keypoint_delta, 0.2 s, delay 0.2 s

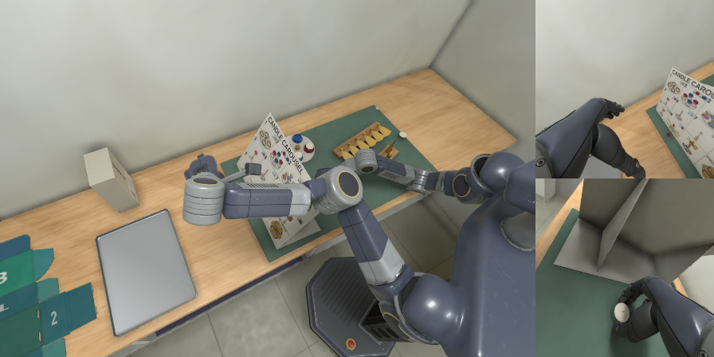R 255 948 507, 0 100 1, -100 0 1, 31, tips 15 23 125, 24 70 126, 6 70 125, -10 40 66, -22 39 60. L -101 594 341, 14 97 18, 45 10 -89, 96, tips 15 12 123, 21 -106 124, 4 -106 125, -13 -107 122, -28 -104 102. Base. Camera 981, 3 86 51, 100 -4 0

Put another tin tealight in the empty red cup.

R497484506483499500517499499t501512497i499492498m500494498r500500495l501500496 L500500500 B500500500
